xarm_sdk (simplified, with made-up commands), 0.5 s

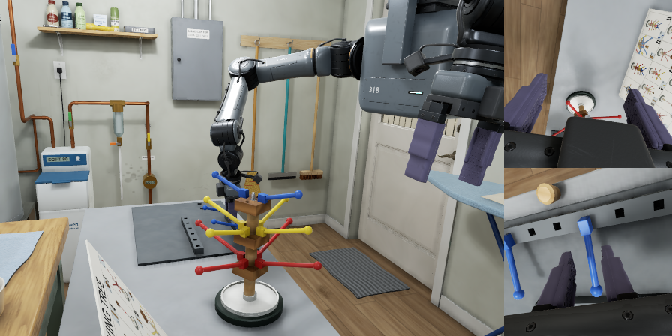R 391 -357 91, -13 -17 -98, 29 94 -20, 32. L 521 413 434, 12 -9 -99, 98 -15 13, 94. Base. Camera 996 673 550, -54 -81 -24, -84 54 4
right.set_servo_cartesian([391.4, -356.8, 91.0, -168.3, -4.3, 162.1])
right.set_gripper_position(293)
left.set_servo_cartesian([521.4, 412.6, 433.6, 172.3, 4.0, 80.9])
left.set_gripper_position(850)
base.move(0.0, 0.0, 0.0)

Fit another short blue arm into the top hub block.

right.set_servo_cartesian([388.7, -359.2, 69.2, -168.3, -4.3, 162.1])
left.set_servo_cartesian([521.4, 412.4, 433.6, 172.3, 4.0, 80.9])
base.move(0.1, -0.2, 0.0)
